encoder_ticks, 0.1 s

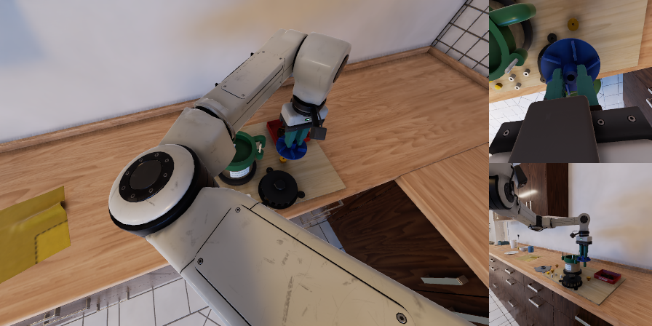R joints -47 75 88 99 -76 -94 -52, 786 -37 193, 0 -1 -100, 1 -100 1, 21. Torso joints 589. Base. Head -14 59. Camera 508 178 601, 50 -13 -86, -25 -97 0
1510,2905,3051,3177,1184,982,1460,21,589,0,0,2048,1885,2717

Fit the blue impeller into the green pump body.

1465,2958,3009,3150,1130,951,1535,0,588,0,0,2048,1886,2716
